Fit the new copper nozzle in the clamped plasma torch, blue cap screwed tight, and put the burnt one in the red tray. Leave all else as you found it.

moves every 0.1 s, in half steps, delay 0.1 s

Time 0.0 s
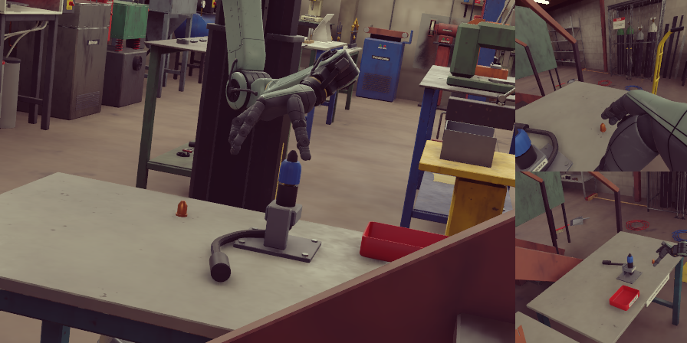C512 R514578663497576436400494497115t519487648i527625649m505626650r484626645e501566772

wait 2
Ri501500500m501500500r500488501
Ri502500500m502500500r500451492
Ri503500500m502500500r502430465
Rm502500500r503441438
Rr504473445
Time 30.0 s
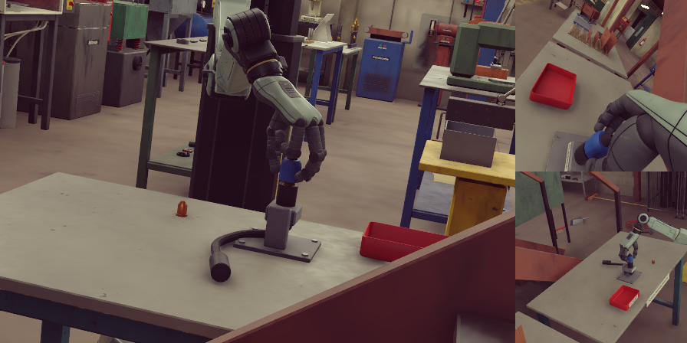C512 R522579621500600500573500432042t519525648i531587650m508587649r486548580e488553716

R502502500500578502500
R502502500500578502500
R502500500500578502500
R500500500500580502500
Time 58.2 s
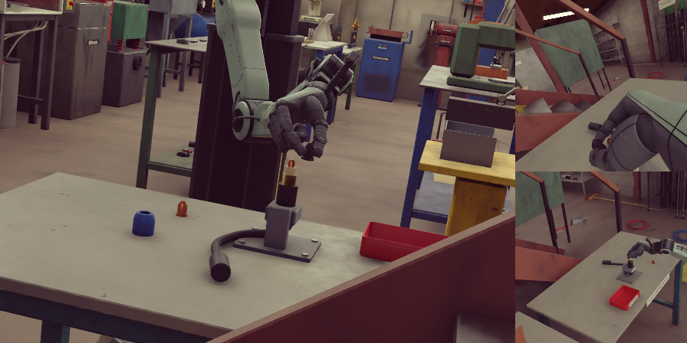C512 R531570623529557423406500465003t519540648i521572650m508552580r486550571e508580749

R594528504514490505500
R594530504514490505500m500501498r500502498
R595532506515490507500
R595532506515488507500
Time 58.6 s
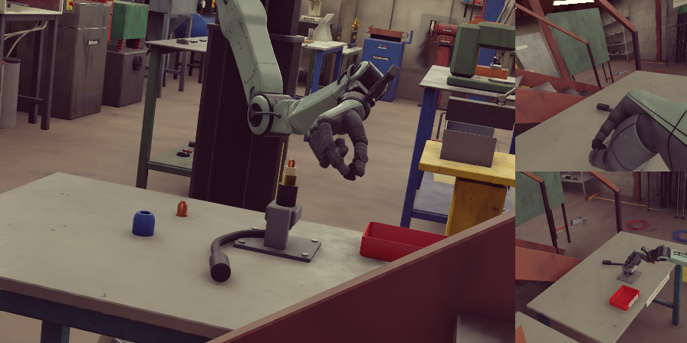C512 R552577624531566432409500459003t519539648i521571650m508553577r486551568e517574746

R594534504515488507500
R592534504515490507500
R586534504513490507500
R574532503510492505500
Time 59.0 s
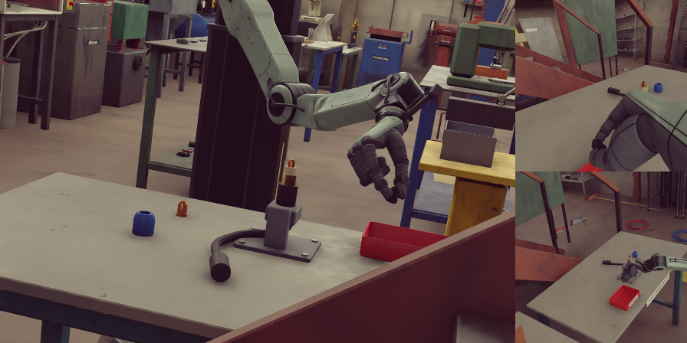C512 R573585626532575442412500452004t519539648i521571650m508553576r486552567e528565742

R552526502508494503500
R530518502506496502500
R512512501
hold
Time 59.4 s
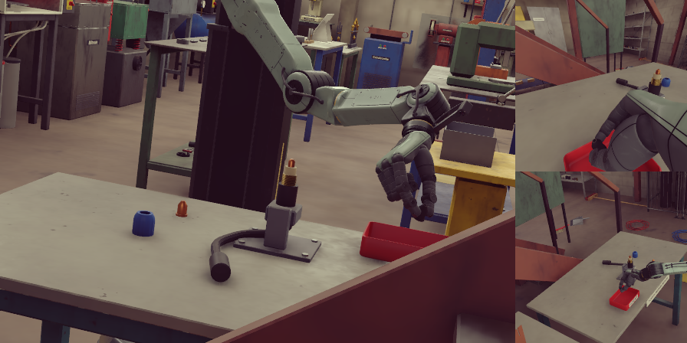C512 R585591626531580448415500448004t519539648i521571650m508553576r486552567e535557740

R498500502500498500500
hold
R498500500
hold
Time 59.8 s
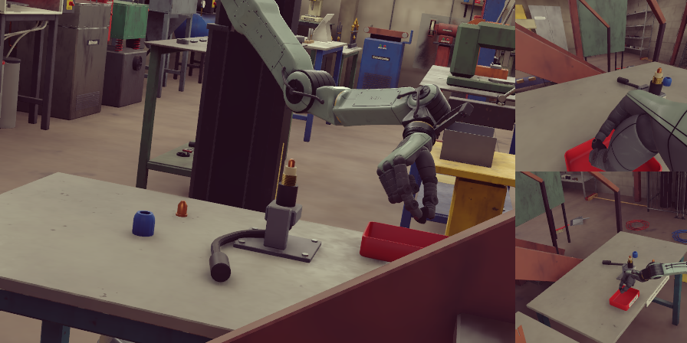C512 R585592627532580449415500447004t519539648i521571650m508553576r486552567e535558740

hold
R502508498502500500500
R502520496504500502500
R504534496504500504500
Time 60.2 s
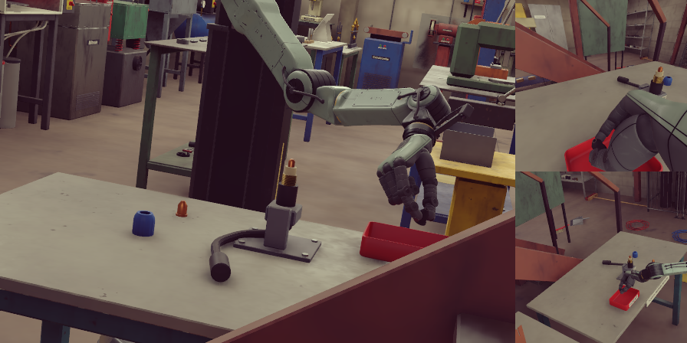C512 R586593626532580450415500447004t519539648i521571650m508553576r486552567e535557739

R504544496504500504500
R504546496506500504500
R502544496506500504500
R502532498504500502500t503515496i502487496m500501500
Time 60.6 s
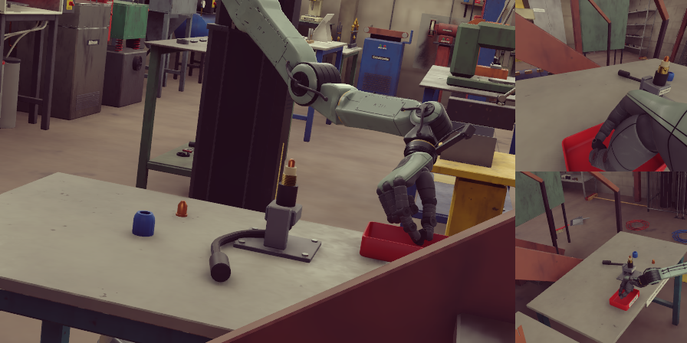C512 R586603625529583453415500447004t519539648i521571650m508553576r486552567e537553737

R500522500504500502500t502511497i501490497
R500514500t501504499i501497499m500500499
R500512500t499500500i500500499m500499500
Rt499499500i500501500
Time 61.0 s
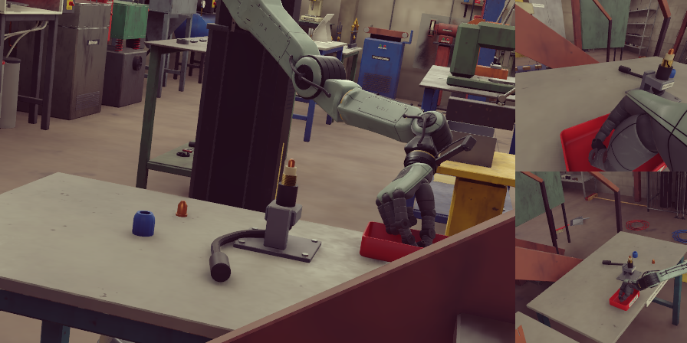C512 R586608625528585455415500447005t520539649i521572650m508554576r486552567e539548735

R500500500
Rt500499500
Rt500497500i499502500
Rt500493500i499507500m500500502r500498504
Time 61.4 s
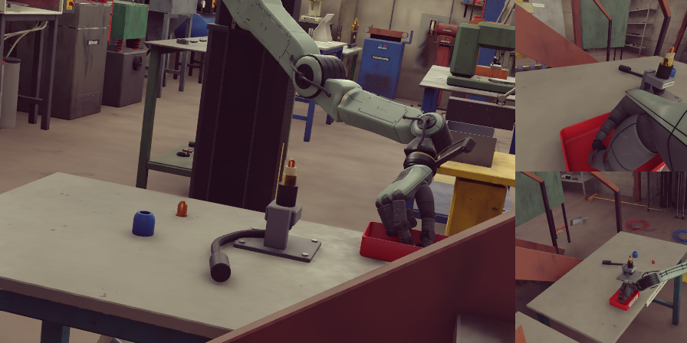C512 R586609625528585455415500447007t519537649i521574650m508553576r486552567e539548735

Rt500492500i499509500m500499508r500497507
Rt500495500m500500507r500497508
Rm500500504r500499507
Rm500500503r500500505
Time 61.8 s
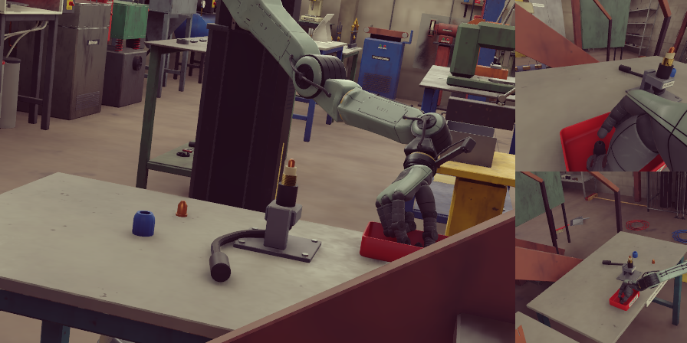C512 R586609625528585455415500447018t519530649i520583650m508552583r486549575e539548735

R500492500r500500504
R500480500m500500503
R500466500m499500503
R500456502
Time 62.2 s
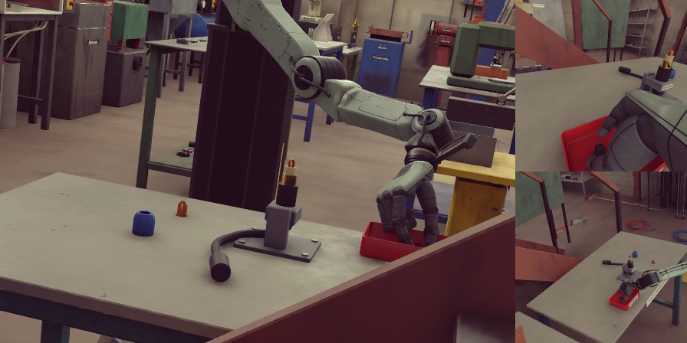C512 R587606625528585455415500447019t519530649i520583650m508552586r486549579e539548735

R494450502500502500500m500500503
R484450505498504500500
R469456510496506498500m500501502
R451466519496508498500
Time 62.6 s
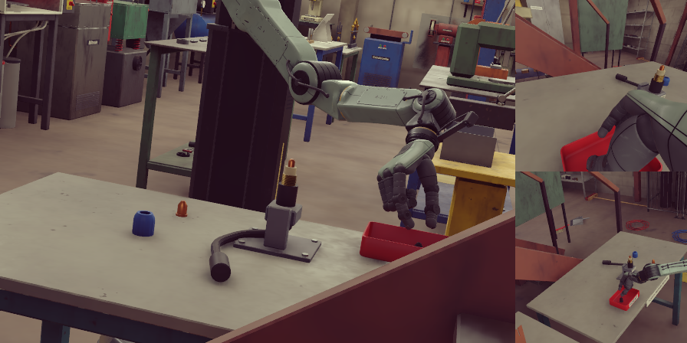C512 R584595626528584453414500449019t519529649i520583650m508552589r486549580e537552736

R438474524496508498500
R426482527494508496500
R414488530494510496500
R406492533494512496500
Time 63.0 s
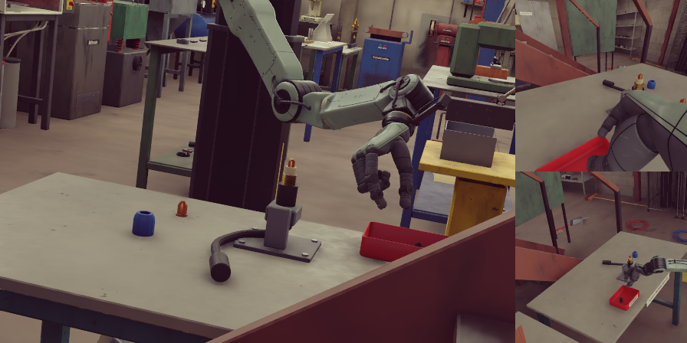C512 R570589631527581449411500454019t519529649i520583650m508553589r486549580e529565742

R402496537494514496500
R398500537492514499500
R396502537492514499500
R394504537492514499500
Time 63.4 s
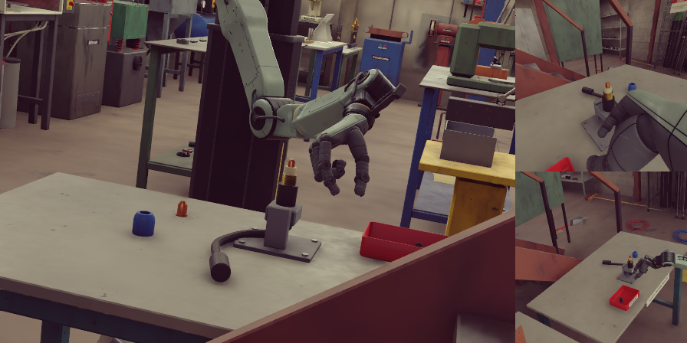C512 R548588639524578442407500462019t519530649i520583650m508553589r486549580e518578751

R396506535492512499500
R398510535492512499500
R398512535492514499500
R398512535492514499500
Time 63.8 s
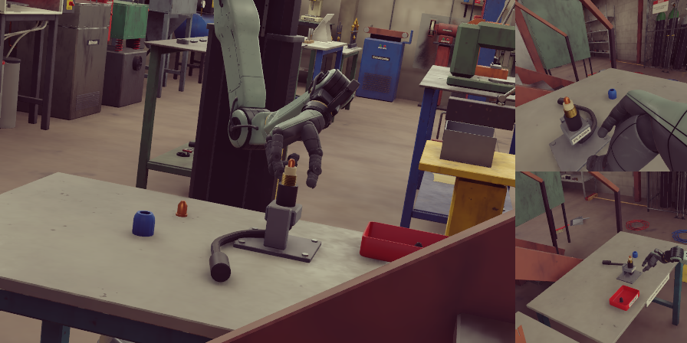C512 R525589647520574435404500471019t519530649i520583650m508553589r486549580e505588761

R398512535492514499500
R398516537492514499500
R400518535492514499500
R400520535492514501500
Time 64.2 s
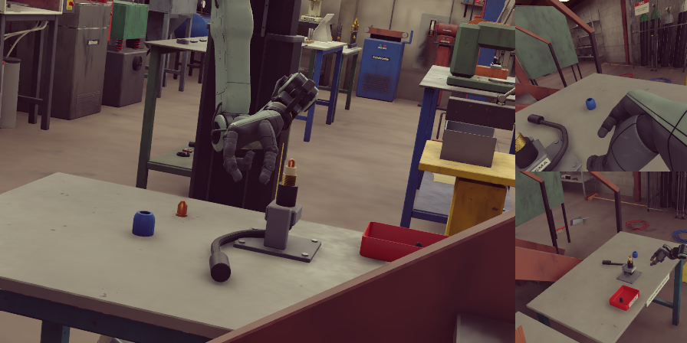C512 R503592654514569429402500480019t519530649i520583650m508553589r486549580e494594772

R400522533492514501500
R406526531492512501500
R416528526492512499500
R437528518494510500500
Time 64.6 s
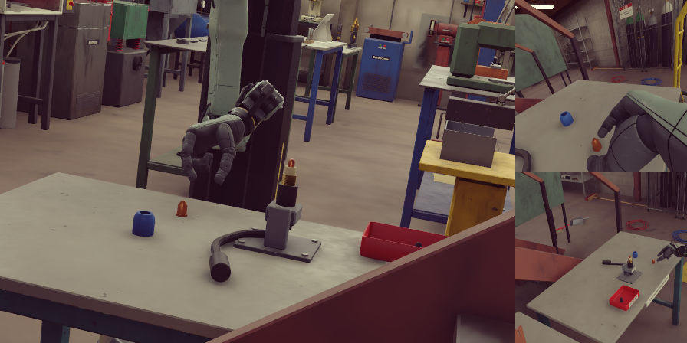C512 R481597661508565424401500489019t519530649i520583650m508553589r486549580e486598785

R464526506496506500500
R484518501498504500500
R496508500
hold
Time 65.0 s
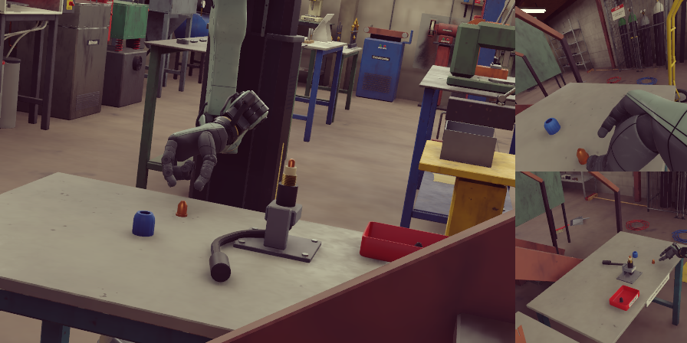C512 R474602663505563422400500493019t519530649i520583650m508553589r486549580e483599791

hold
R499506492
R501512486
R502518478
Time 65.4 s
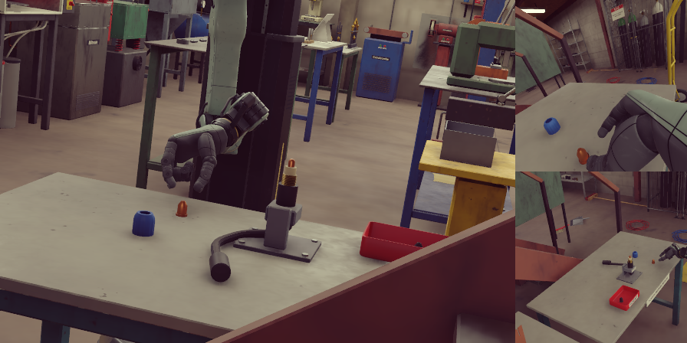C512 R474602662505563422400500494019t519530649i520583650m508553589r486549580e484599790

R502522474
R500524472
R500520472t501502500i500497500
R500518474t500506500i500494500
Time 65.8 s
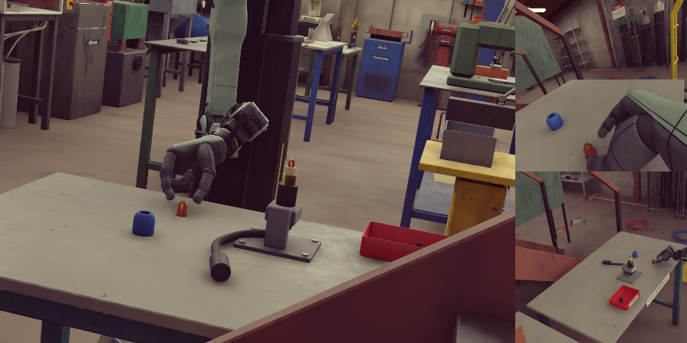C512 R474607656505563422400500494019t519530649i520583650m508553589r486549580e484598786

R502514476
R503510480t500505500i501494500
R501508486t500504500i501494500
R499504492t500505500i501494500
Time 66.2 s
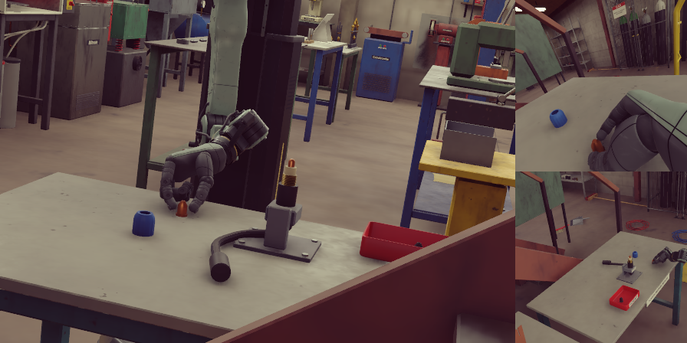C512 R475610651505563422400500494009t519536649i521576650m508553589r486549580e485597782

Rt500505500i500494500
Rt500501500i500498500
Rt501506498i501493498m500500499r500500499
R500498500t501512496i502488495m500500496r500500496
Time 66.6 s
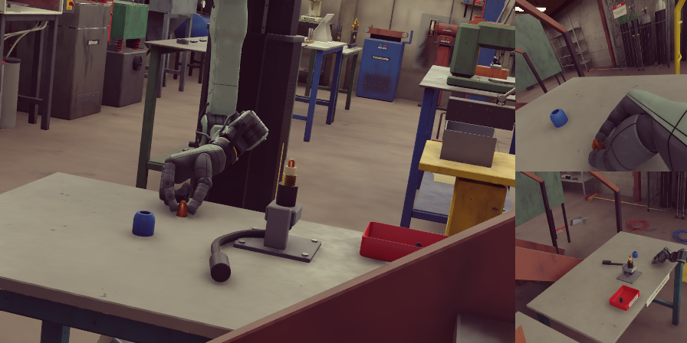C512 R474610650505563422400500494006t519538649i521573651m508553589r486549580e485597781

R500488500t502516495i503485494
R502472498m500500496r500500496
R512450493i502485495m500500496r500500497
R523432488m500500496r500500497
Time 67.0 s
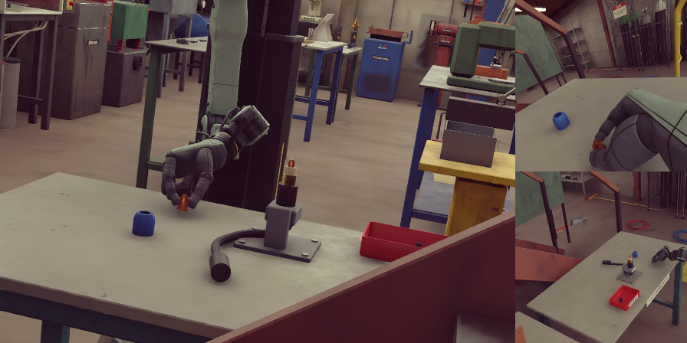C512 R475606650505563422400500494003t519539648i522571650m508553585r486549575e485597781

R539422477500498500500m500500496r500501497
R552418468500496500500
R562422464m500500496r500501497
R568426461500498500500
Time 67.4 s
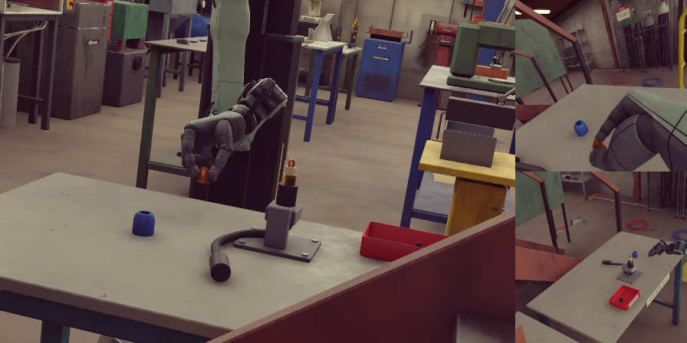C512 R484589644506563422400500492003t519539648i521571650m508553580r486550572e489594771

R571430459500498500500t503515495m500500497r500501497
R575434457500496500500m500501497
R577440455
R579444454500496500500t503515496r500501499
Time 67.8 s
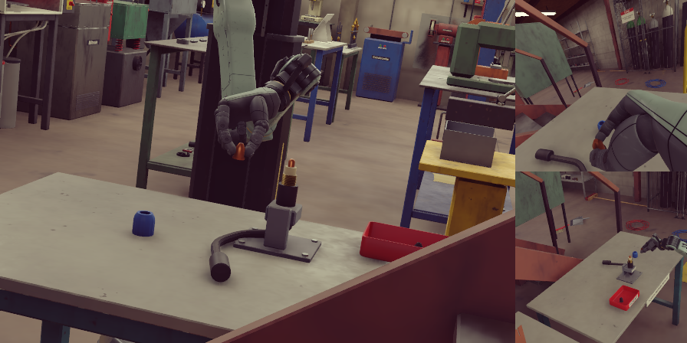C512 R500574635507563423400500490004t519540648i521571650m508554576r486551568e498587756

R581452454
R577460457
R562480466500498500500
R544500475
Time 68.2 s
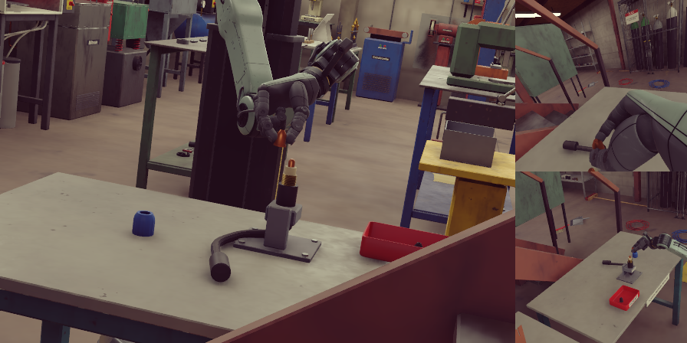C512 R518565625508563423401500489004t519540648i521571650m508554575r486551568e509576744

R521514487
R506518496500498498500
R500514500
hold
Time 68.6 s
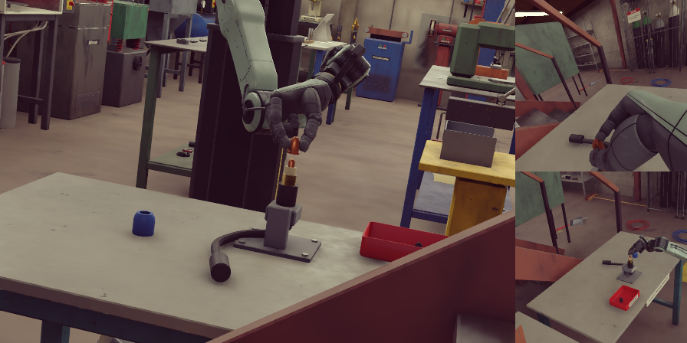C512 R522568623509563423401500488004t519540648i521571650m508554575r486551568e512573741

hold
hold
R498504502
R500510502
R500512500
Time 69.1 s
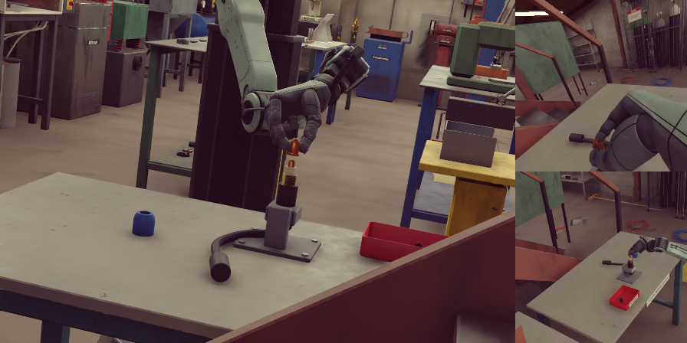C512 R522568623510563423401500488004t519540648i521571650m508554575r486551568e512574742

R500512500
R500512500
R500514500t503511497i502489497
R500512500t501504499i501496499
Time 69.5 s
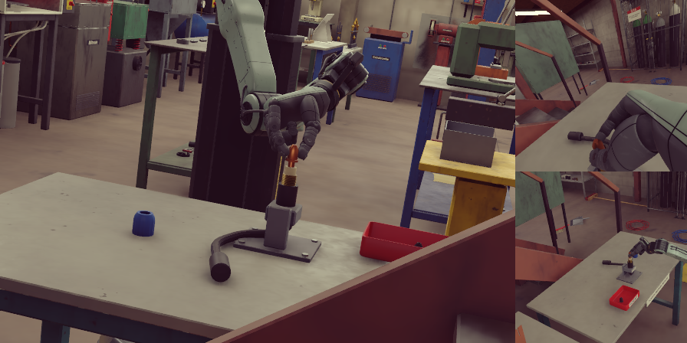C512 R522571623509563423401500488004t519540648i521571650m508554575r486551568e511575743

R500510500t500499500i500500499
Ri500500499
Rt500499500i500501500
Ri500501500
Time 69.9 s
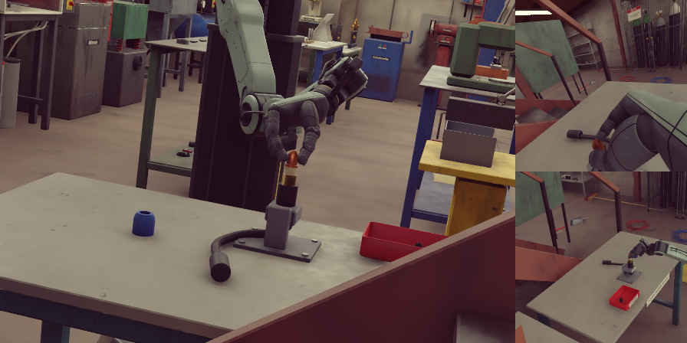C512 R522573623510563423401500488007t519538649i521573650m508554575r486551568e511575743

Rt500497500i499503500
Rt500493500i498507500m500498503r500499503
R498498506t500491500i498509500m500499505r500497507
R497492516t501492500i499509500m500499509r500497508
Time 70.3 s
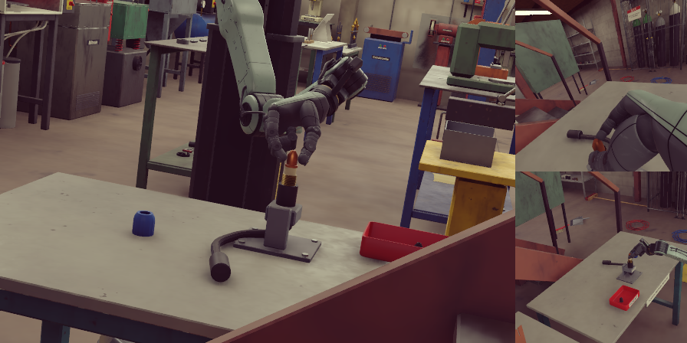C512 R522573623510563423401500488011t519535649i521577650m508554576r486551568e511575743

R496484530m500500508r500498507
R495476544m500500504r500500505
R495474546t500499500m500500503
R495480538m500500503r500500502
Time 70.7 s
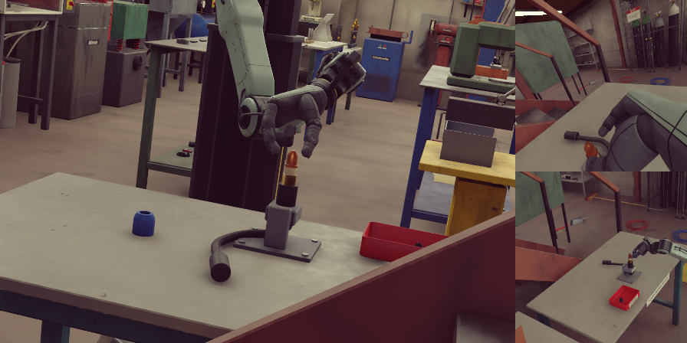C512 R521570629510563423401500488023t520527649i520586650m508552585r486548577e510578747

R496486522
R499496508m500500503
hold
R500500500
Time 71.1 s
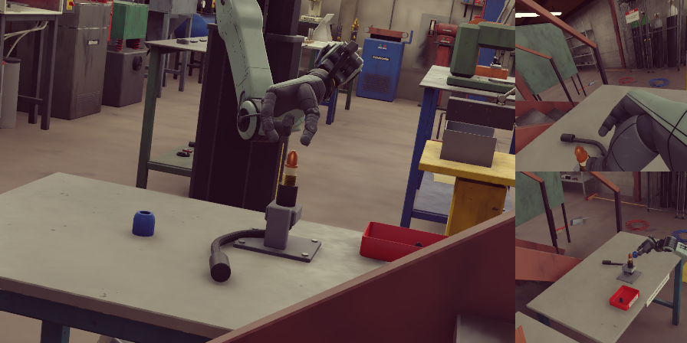C512 R520567635510563423401500488023t520527649i520586650m508552588r487548579e510580749

hold
Rt500499501i500501501
Rt500492502i501510502m499502508
Rt500478502i505524502m498514537
